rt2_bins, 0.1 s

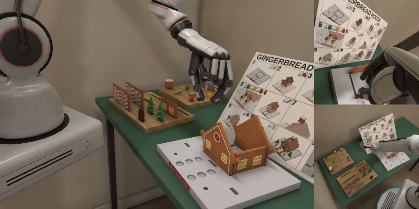R 471 -236 947, -14 -13 -98, 22 -97 10, 19, tips 21 46 177, 33 86 178, 9 86 178, -14 57 94, -30 56 84. Base. Camera -154 -515 1181, 74 55 -37, 61 -80 3

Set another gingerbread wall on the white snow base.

0 135 143 129 127 133 148 219 128 128 128 128 128 128 128 128 128 128 128 128 128 128 128 128 128 128
